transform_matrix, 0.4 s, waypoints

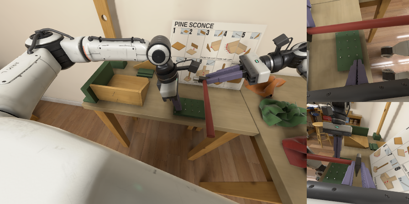R 561 -81 122, -13 86 -50, 99 16 0, 21. L 429 12 40, 6 -37 -93, -99 -17 0, 2. Base. Head 20 52. Camera 141 26 415, 58 21 -79, 34 -94 0
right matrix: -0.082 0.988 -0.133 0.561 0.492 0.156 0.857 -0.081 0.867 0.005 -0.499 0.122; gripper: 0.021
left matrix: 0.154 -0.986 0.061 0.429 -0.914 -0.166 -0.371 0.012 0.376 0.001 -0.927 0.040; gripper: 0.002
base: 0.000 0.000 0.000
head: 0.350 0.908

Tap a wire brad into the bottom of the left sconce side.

right matrix: -0.075 0.988 -0.137 0.560 0.490 0.156 0.857 -0.081 0.868 -0.003 -0.496 0.123; gripper: 0.000
left matrix: 0.153 -0.986 0.063 0.431 -0.916 -0.166 -0.365 0.014 0.371 -0.002 -0.929 0.056; gripper: 0.000
head: 0.348 0.908
